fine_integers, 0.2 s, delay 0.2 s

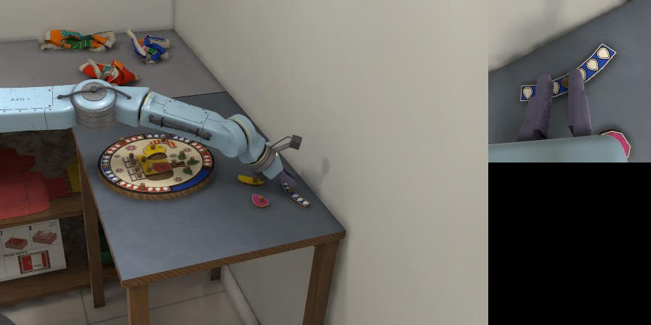R 890 -240 44, 72 -20 -66, -27 -96 1, 18. Base. Camera 292 -1278 831, 35 77 -53, 92 -38 6
88952,-24041,4376,27385,-3718,12304,1777,0,0,0

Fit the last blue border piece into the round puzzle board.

88942,-24061,2648,27402,-3772,12399,1778,-3,1,0
